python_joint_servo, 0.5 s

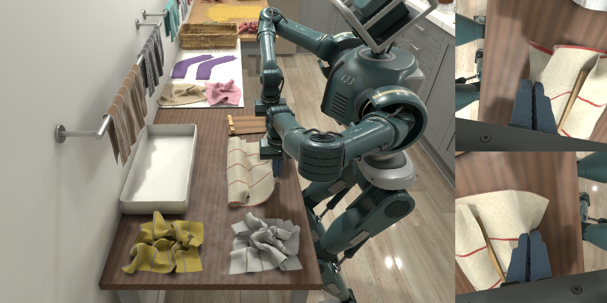R joints 109 33 -115 128 -83 69 0, 315 -100 102, -4 1 -100, -100 0 4, 2. L joints 105 44 -112 132 -87 75 -5, 314 145 101, -4 0 -100, 100 -1 -4, 2. Torso joints 358. Base. Camera 457 972 819, 1 -80 -61, -100 0 -2
right.servo_j([1.910, 0.580, -2.004, 2.240, -1.448, 1.200, -0.002])
right.gripper.move(0.002)
left.servo_j([1.837, 0.768, -1.948, 2.297, -1.511, 1.312, -0.096])
left.gripper.move(0.002)
torso.move(0.358)
base.move(0.000, 0.000, 0.000)

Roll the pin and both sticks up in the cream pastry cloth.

right.servo_j([1.895, 0.550, -1.919, 1.895, -1.199, 1.371, -0.334])
right.gripper.move(0.000)
left.servo_j([1.844, 0.697, -1.865, 1.952, -1.262, 1.458, -0.381])
left.gripper.move(0.000)
